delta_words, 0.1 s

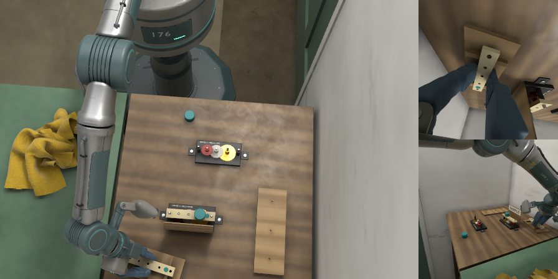R -160 1285 114, 45 88 -14, 29 1 96, 23. Base. Camera 1315, 0 94 33, 100 0 0

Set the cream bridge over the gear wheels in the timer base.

R up 5 close 10 B500500500
